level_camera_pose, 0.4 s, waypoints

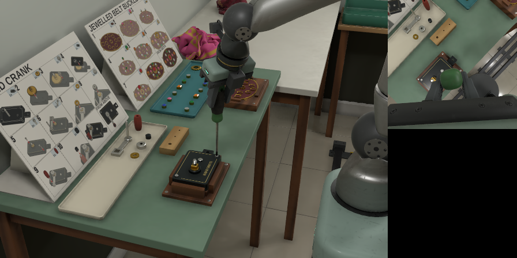R 51 519 992, -18 93 31, 87 0 50, 33. Camera 729, -1 52 86, 100 1 0
R513630498482593531587500550033

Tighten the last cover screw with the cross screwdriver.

R512630498489593534595500532023
